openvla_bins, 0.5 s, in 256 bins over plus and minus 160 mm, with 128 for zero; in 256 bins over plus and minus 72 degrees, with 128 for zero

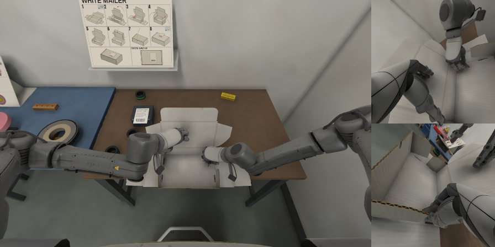R 121 190 810, 8 45 89, -92 -31 24, 0, tips 17 43 133, 23 56 134, 7 56 133, -11 56 131. L -45 98 701, -2 37 93, -79 56 -25, 104, tips 9 10 133, 25 -112 135, 7 -112 135, -10 -112 131. Base. Head 0 52. Camera 779, 0 -62 -78

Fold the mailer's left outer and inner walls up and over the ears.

128 128 128 128 128 128 0 128 128 128 128 128 128 128 128 128 128 128 128 103 163 108 135 129 109 255 128 128 128 128 128 128 128 128 128 127 127 128 128 128 128 128 128
